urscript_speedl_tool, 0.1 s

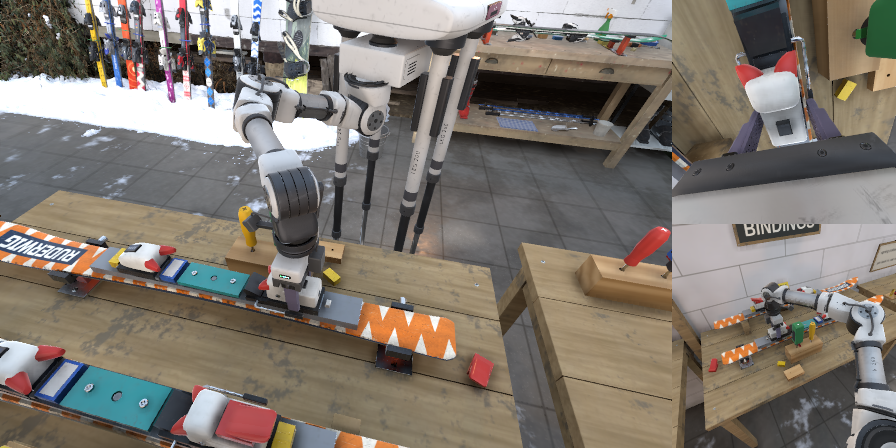R -54 483 346, 0 100 0, 22 0 97, 61. Base. Camera 604, 2 67 74, 100 -3 0

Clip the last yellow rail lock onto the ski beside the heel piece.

speedl(in_tool([0.000, 0.022, -0.156, -0.01, 0.00, -0.17]), a=5)
rq_move(115)
set_base([0.000, 0.000, 0.00])
